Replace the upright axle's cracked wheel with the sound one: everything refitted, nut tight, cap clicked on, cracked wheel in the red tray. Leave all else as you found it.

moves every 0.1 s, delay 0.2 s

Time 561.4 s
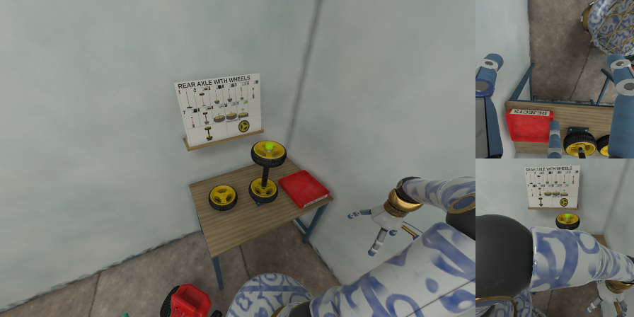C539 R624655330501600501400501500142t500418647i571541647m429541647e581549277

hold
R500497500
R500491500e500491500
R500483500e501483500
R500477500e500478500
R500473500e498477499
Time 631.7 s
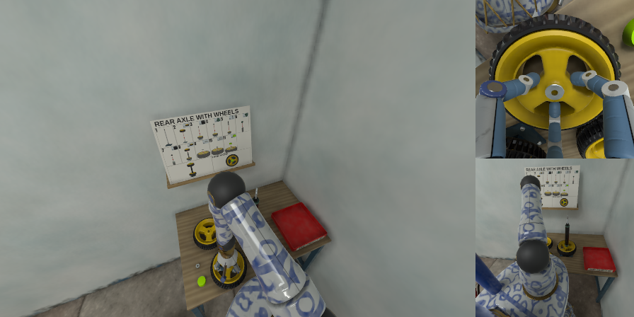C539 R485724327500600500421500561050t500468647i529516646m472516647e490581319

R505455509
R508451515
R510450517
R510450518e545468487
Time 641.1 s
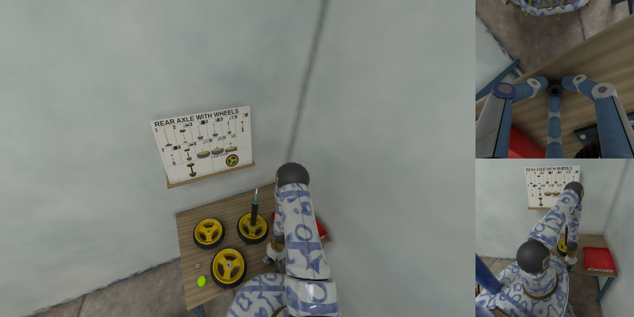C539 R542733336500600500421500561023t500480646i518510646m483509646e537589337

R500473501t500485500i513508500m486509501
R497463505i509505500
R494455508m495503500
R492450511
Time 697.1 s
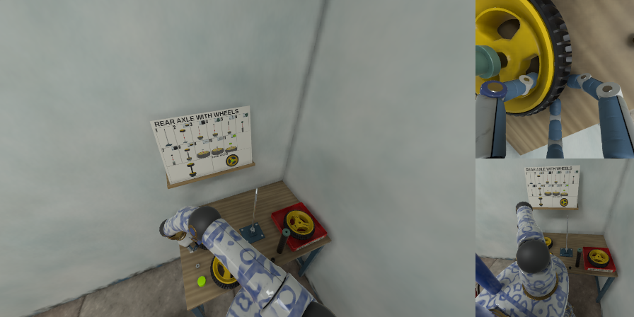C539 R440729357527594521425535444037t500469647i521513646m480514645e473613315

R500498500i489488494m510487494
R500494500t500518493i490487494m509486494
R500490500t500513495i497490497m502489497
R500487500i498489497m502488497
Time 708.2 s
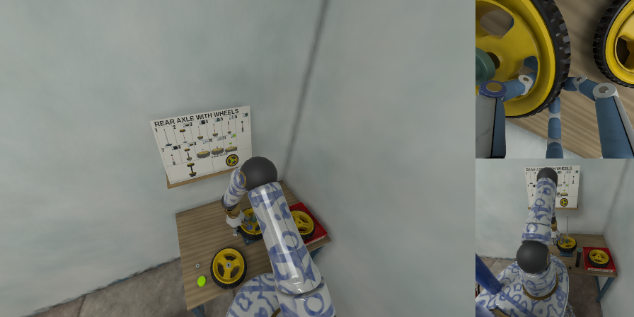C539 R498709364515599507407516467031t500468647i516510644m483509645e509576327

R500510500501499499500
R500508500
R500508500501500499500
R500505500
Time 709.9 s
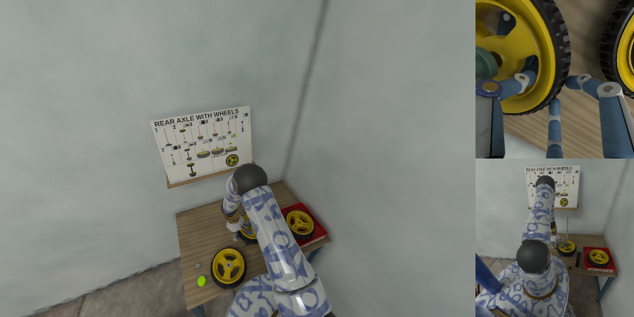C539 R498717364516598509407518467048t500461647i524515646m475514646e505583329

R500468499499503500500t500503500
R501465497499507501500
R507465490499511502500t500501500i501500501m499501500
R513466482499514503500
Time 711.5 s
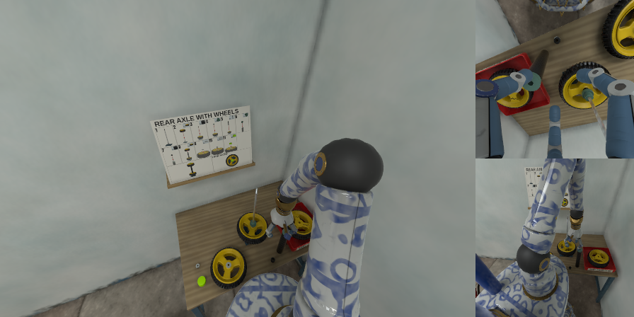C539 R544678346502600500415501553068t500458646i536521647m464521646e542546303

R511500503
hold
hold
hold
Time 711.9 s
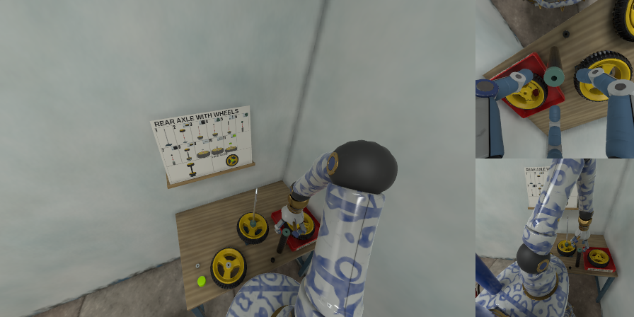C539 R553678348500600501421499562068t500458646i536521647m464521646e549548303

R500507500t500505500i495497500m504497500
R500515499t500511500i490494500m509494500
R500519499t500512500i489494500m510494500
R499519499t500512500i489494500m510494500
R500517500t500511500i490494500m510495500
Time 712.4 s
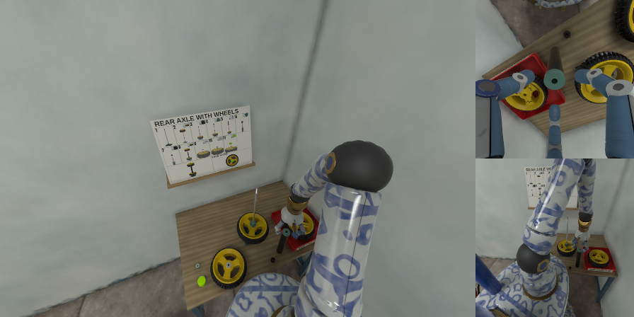C539 R553681348500600501421500561059t500463647i533519647m467519646e549549305

R500514500t500503499i495497498m504498499
R500508500500501500500t500510496i486492494m513493495
Rt500503500i498499500m503499500
Rt500504499i495497499m505497499
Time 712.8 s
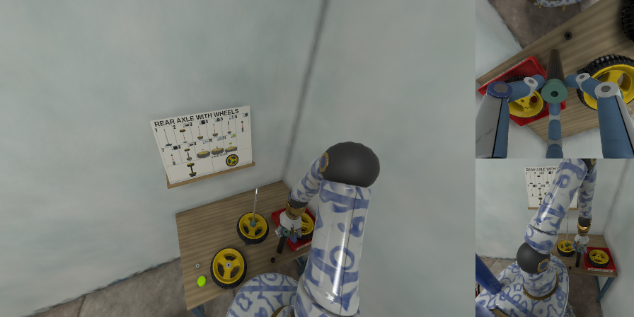C539 R553689348500600501421500561033t500476646i521512647m478513646e550554311

Rt500511496i486492493m513492494
Rt500518491i476486485m522486486
Rt500519491i476486485m523486486
Rt500519491m523486486
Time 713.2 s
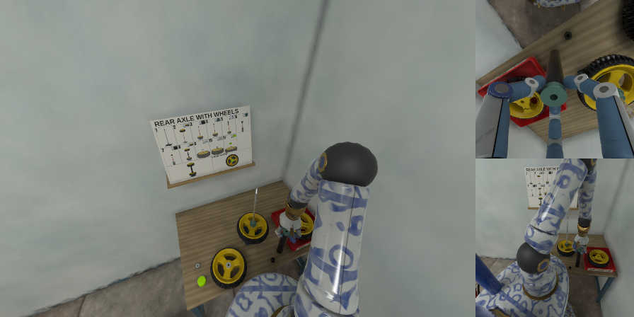C539 R553689348500600501422500562028t500477646i518511646m480512646e550554312

Rt500519490
Rt500520490i477486485m524485485
hold
R500499500i476485484m524484484
R500496500
R500492500t500521489
R500489500
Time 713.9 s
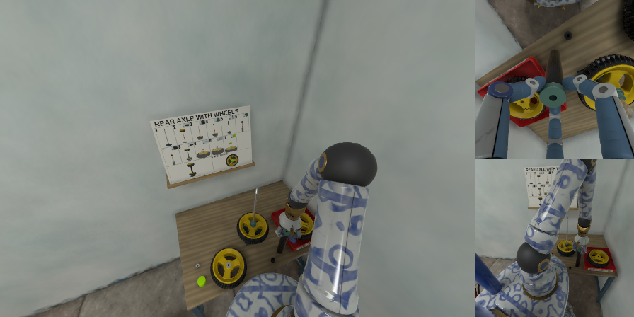C539 R553689348500600501422500562026t500478645i517510645m481511645e550554312

R500486500
R499478501
R498469502
R496461504
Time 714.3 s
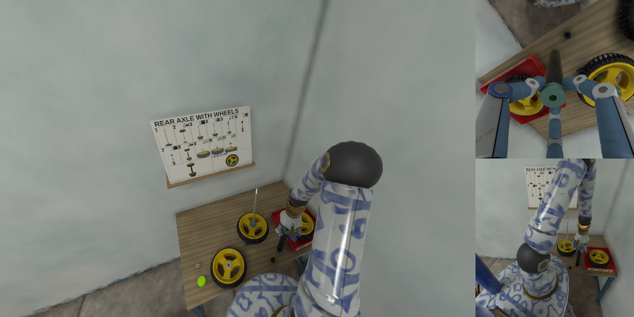C539 R553685348500600501422500562026t500478645i517510645m481511645e549551308

R495456505499500500500
R494453506
R494453506
R494453506
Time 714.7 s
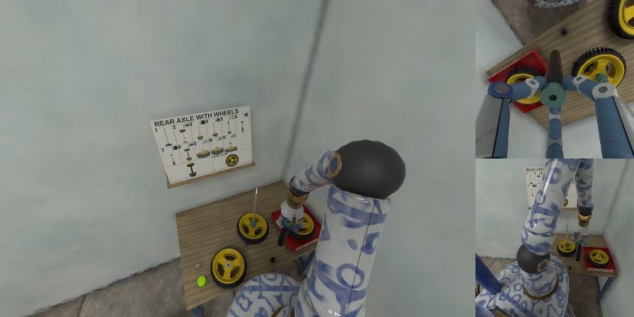C539 R551669349500600501422500562026t500478645i517510645m481511645e546544298

R494453506
R494453506
R494454506
R492454507
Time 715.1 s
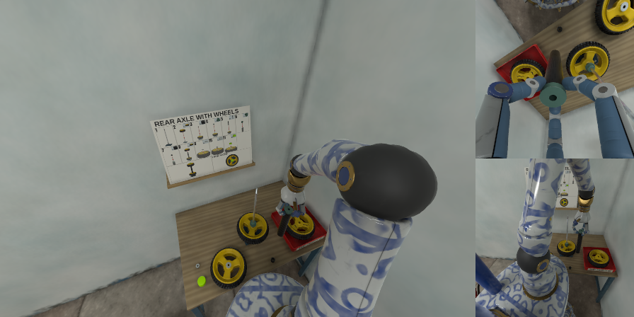C539 R548649352500600500421500562026t500478645i517510645m481511645e542538286

R491453507
R490453508
R489454508
R486454509500500500500
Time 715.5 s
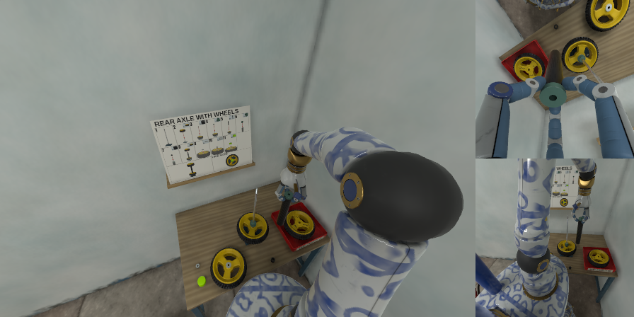C539 R545628355500600500421500562026t500478645i517510645m481511645e539536279

R484454510i477485484m523483484
R483454511
R481454512
R479454512
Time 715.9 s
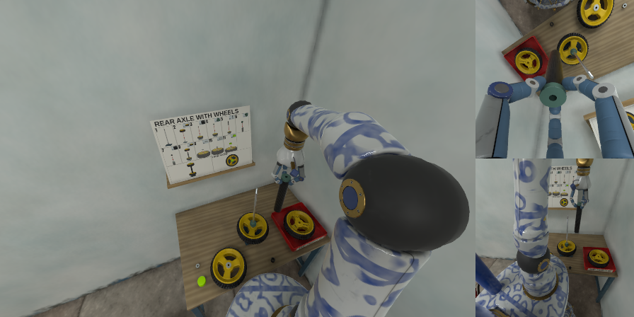C539 R540610358500600501421500562026t500478645i517510645m481511645e538535278

R478455512
R478460513
R477468513
R477484513
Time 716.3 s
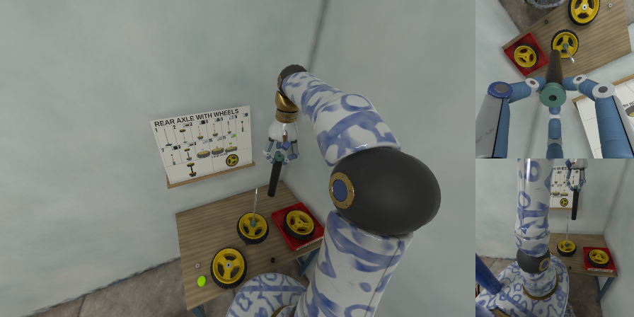C539 R530588363500600500421500562026t500478645i517510645m481511645e537537283

R478499513
R482510511500500500500
R487517508
R493518504
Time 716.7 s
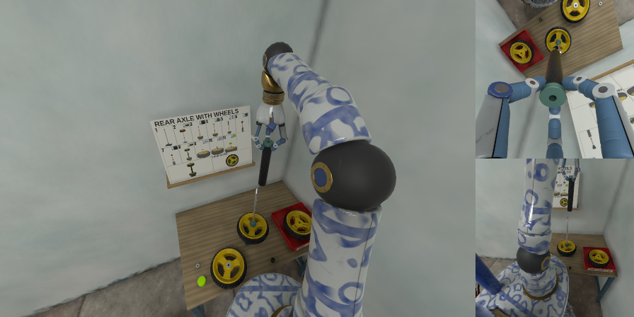C539 R520580369500600500421500562026t500478645i517510645m481511645e535540292

R498515501
R500508499
hold
R500500500
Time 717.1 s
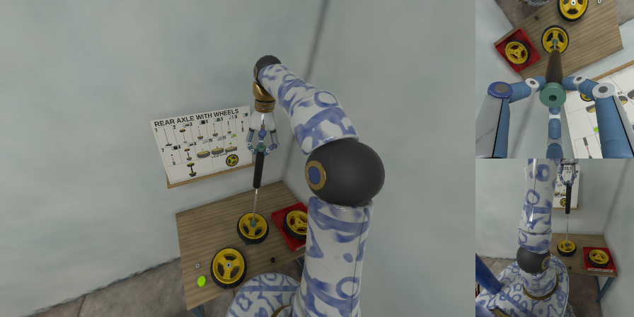C539 R517587371500600500421500562026t500478645i517510645m481511645e534541293

hold
R500500500i478485485m523483484
R500504499501500499500
R499510498502500498500
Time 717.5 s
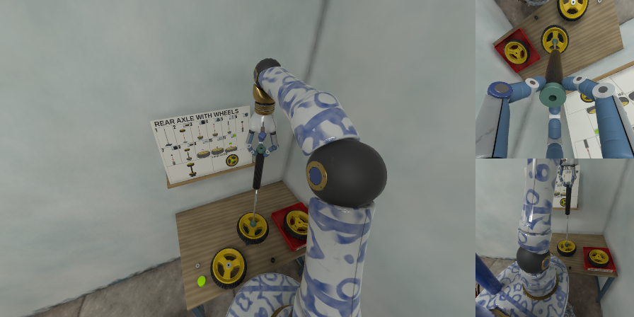C539 R517588371500600500421500562026t500478645i517510645m481511645e534541293

R499519499501500498500
R500527500
R501534500
R500538499
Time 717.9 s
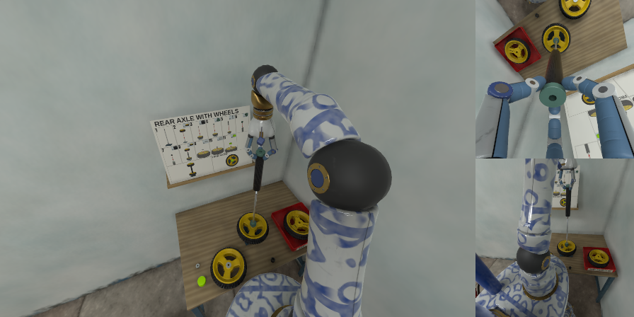C539 R516593371502600502421501562026t500478645i517510645m481511645e534540292

R500541499
R500541500
R500541500
R500540500
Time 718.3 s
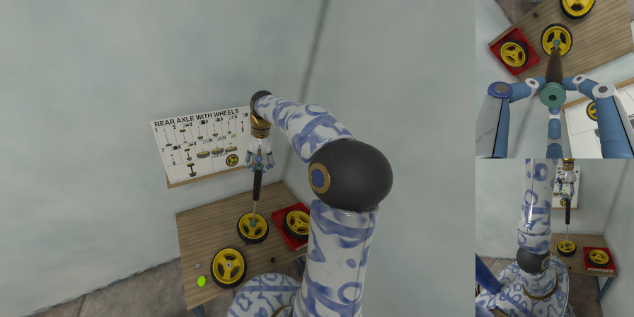C539 R517610371503600501421501562026t500478645i517509645m481511645e534540291

R500536499
R501530499
R501520500
R500512500
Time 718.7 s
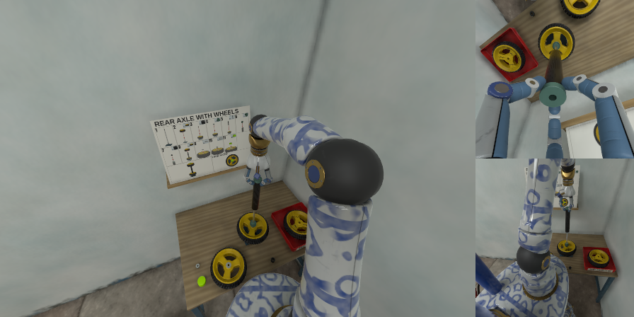C539 R517628371503600501421501562026t500478645i517509645m481511645e534542295

R500508500
R500505499
R500502499
R500500500
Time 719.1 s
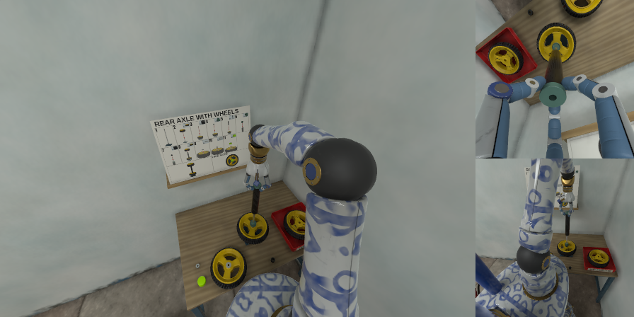C539 R517635371503600501421501562026t500478645i517509645m481511645e534543297

hold
hold
hold
R500505500
R499512500
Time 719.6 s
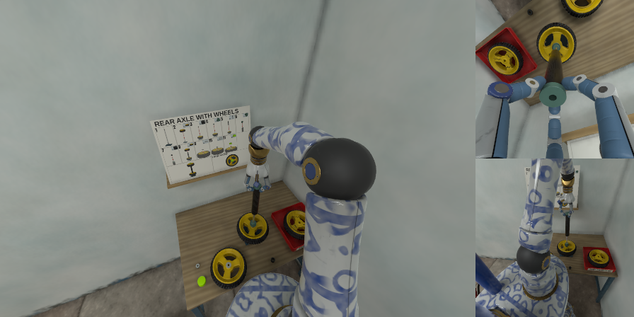C539 R517636371503600501421501562026t500478645i517509645m481511645e534543297

R499516500
R500518500
R501522499
R500524499
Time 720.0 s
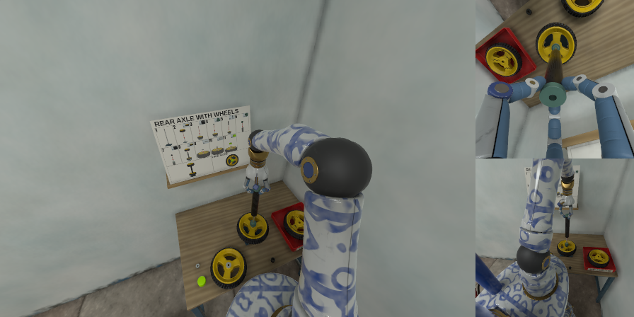C539 R516640371503600501421501562026t500478645i517509645m481511645e534544299

R500524500
R500522500500500500500i478486486m523482484
R500517500
R500512499
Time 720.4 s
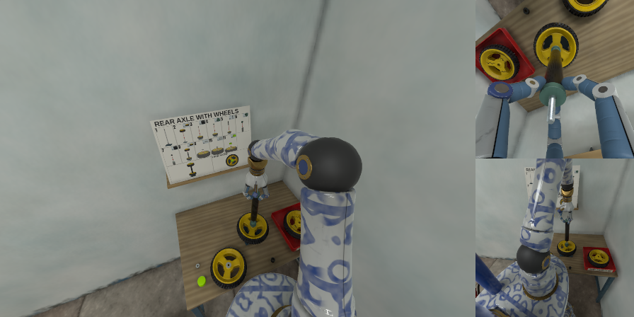C539 R517651371503600501421501562026t500478645i517509645m481511645e534546303

R500506499
hold
hold
hold
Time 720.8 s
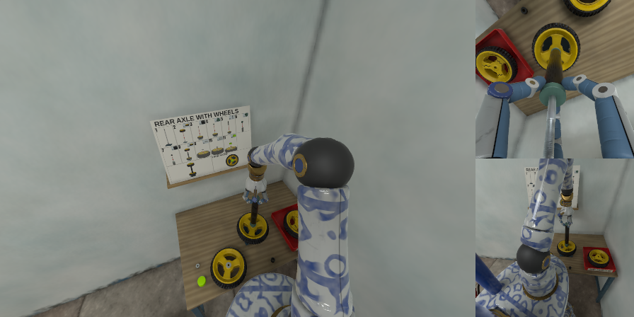C539 R517657370503600501422502562026t500478645i517510645m481510645e534548306

hold
R500500500
R500502500
R500504500
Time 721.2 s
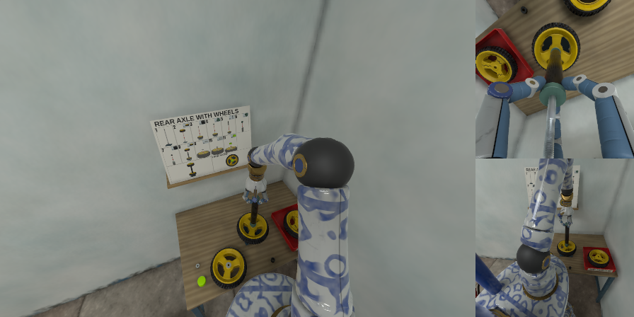C539 R517657371503600501421501562026t500478645i517510645m481510645e534548306

R500505500
R500506500
R500506500t499522489i479485487m524483484
R500504499
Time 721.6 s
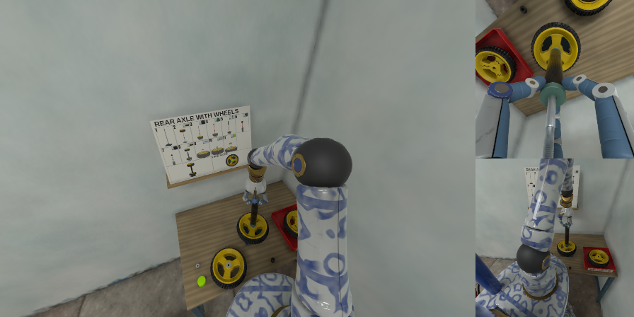C539 R517659371503600501421501562026t500478645i517510645m481510645e534549307

hold
hold
hold
hold
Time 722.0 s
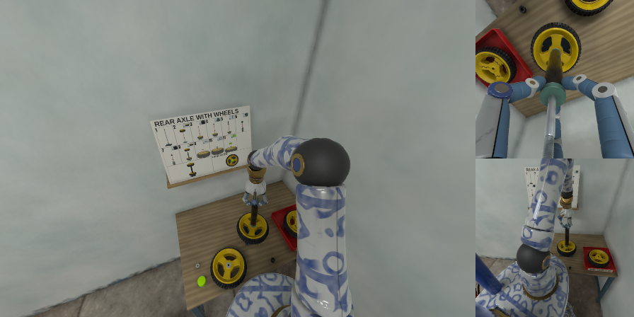C539 R516661371503600501421501562026t500478645i517509645m481510645e534549308

R500499500t500511495i489492494m513491493
R500498500t500499500i499500500m501500500
Ri501500500m499500500
Rt500499500i501501500m499501500
Rt500499500i501501500m499501500
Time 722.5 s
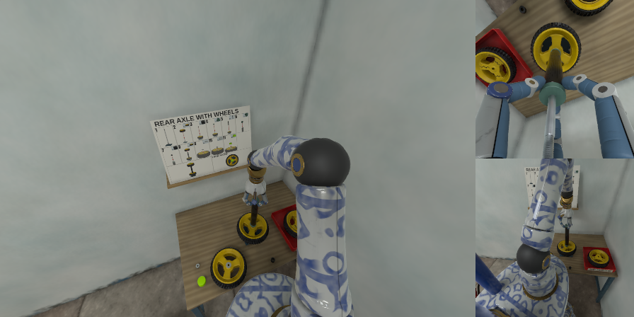C539 R516660371503600501421501562027t500477646i518509645m481511645e534549308

Rt500498500i502501500m498501500
Rt500492500i509505500m492504500
R500499500t500492500i509505500
R500496500i507505501m495503501
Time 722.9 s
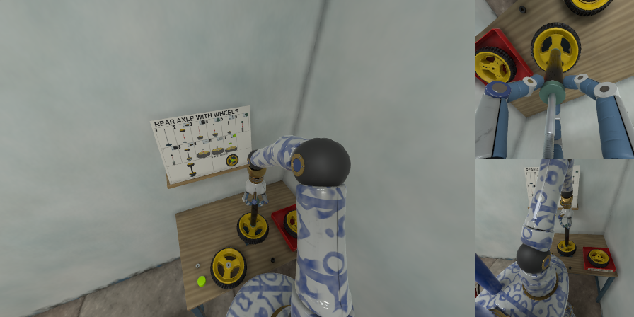C539 R516660371503600501421501562032t500475646i519511646m479512646e534549308

R500491500i504503501m498502501
R501484500
R501476500
R500465500
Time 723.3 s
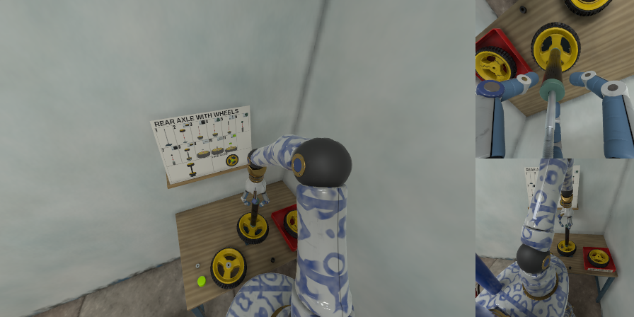C539 R516658371503600501421501562049t500467646i528516646m472516646e534549307

R500458500
R500457500
R500459499
R502465497
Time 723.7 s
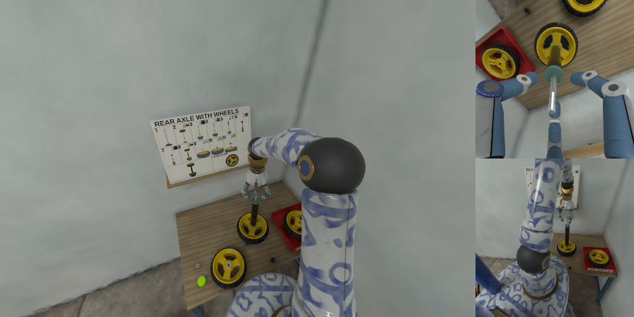C539 R517644371503600502421501562050t500466646i529517647m471517647e534544300

R505473494
R512485485t500500501
R517498477
R517516476
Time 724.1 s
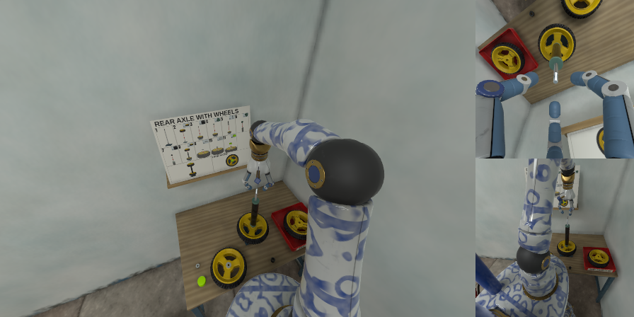C539 R518629369502600502421501562050t500466646i529517647m471517647e534541293

R514532481499500501500
R512542485
R510547486
R510548486
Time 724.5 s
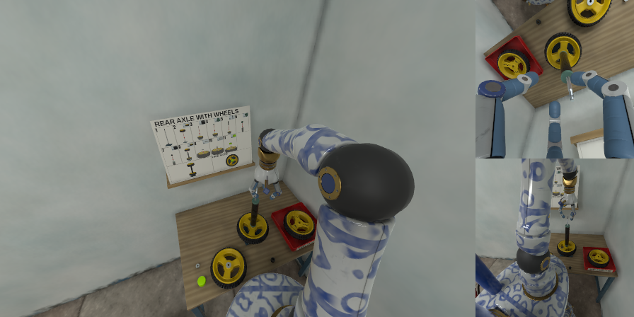C539 R524635360502600501421501562050t500466647i529517647m471517647e536538287

R510549487
R509549487
R509549487500500500500
R510548486
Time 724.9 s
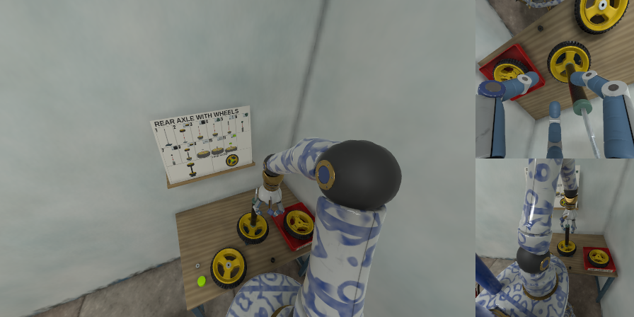C539 R528653355502600501421501562050t500466647i529517647m471517647e537541293

R510548486
R510548486
R509548487500500501500
R509548487
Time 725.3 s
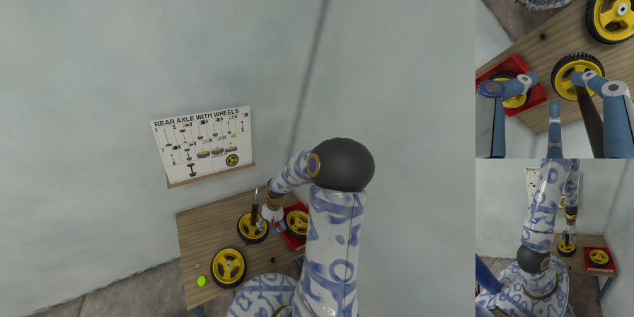C539 R533678348502600500421501562050t500466647i529517647m471517647e539547305

R510548486
R509549487
R509548487
R509544488
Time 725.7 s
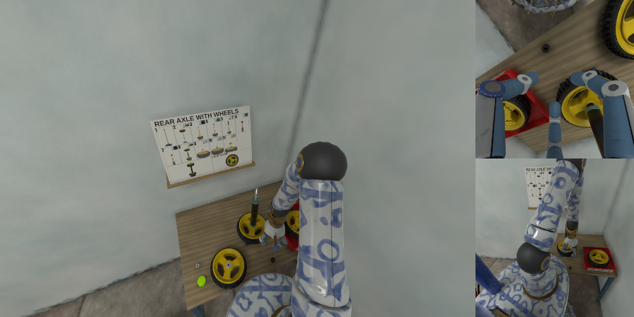C539 R537699343500600500421501562050t500466647i529517647m471517647e540559319

R508539489
R506529491
R504519494
R502509498
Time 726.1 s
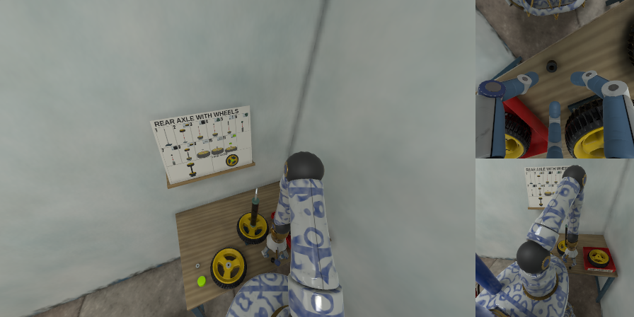C539 R541719338500600500421500562050t500466647i529517647m471517647e539575331

R501503499
hold
hold
R499508500500500501500t500504500i497499500m502498500
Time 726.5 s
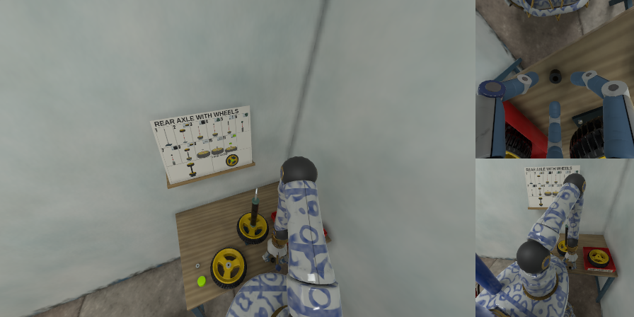C539 R542724336501600500421501562050t500466647i529517647m471517647e538580334

R499517499t500509500i493496500m507496500
R500520499t500513500i489494500m510494500
R500517499t500513500i489494500m511494500
R500510500t500506500i490494500m510494500
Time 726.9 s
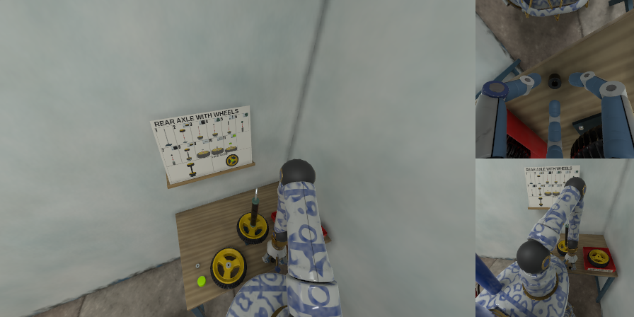C539 R542729336500600500421500562041t500472647i525515647m475514647e538584335

Rt500505500i495497500m505497500
Rt500503499i498499499m502499499
Rt500508498i494496497m506497497
Rt500510495i489494494m511494494
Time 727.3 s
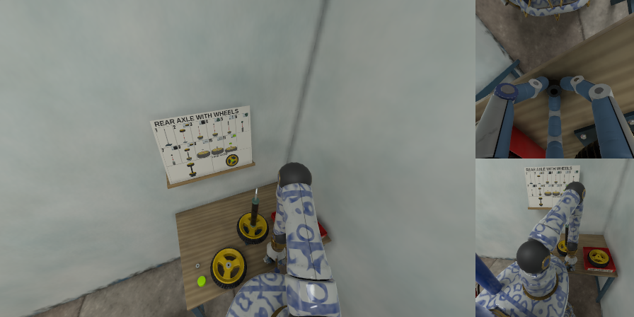C539 R542733336500600500421500562019t500482647i515509647m485509647e538589337

Rt500511495i488493493m512493493
Ri489493494m511493494
Rt500509496
R500499500
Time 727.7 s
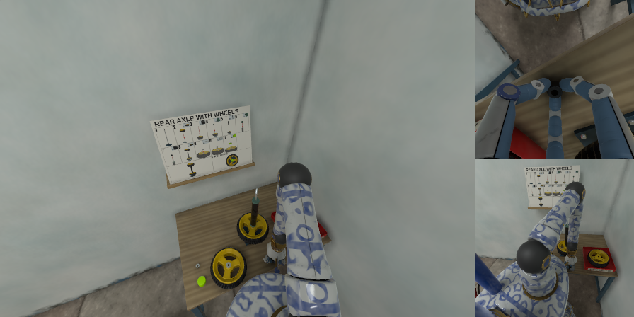C539 R542733336500600500421500562015t500485646i513509646m487509645e538589337

R500495500
R500490500
R499482500
R499474501
